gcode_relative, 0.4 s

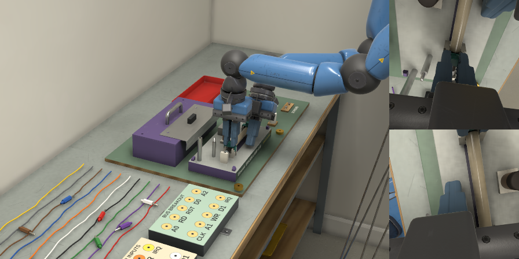R 480 -89 62, 25 44 -86, 87 -50 0, 0. L 546 -39 94, 0 0 -100, -87 49 0, 11. Base. Camera 788 1435 873, -9 -89 -45, -100 8 2

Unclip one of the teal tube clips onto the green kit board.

T1 G91 G1 X0.0 Y0.0 Z0.0 A0.0 B0.0 C0.0 S0.1
T2 G91 G1 X0.4 Y0.0 Z23.2 A0.0 B0.0 C0.0 S0.3
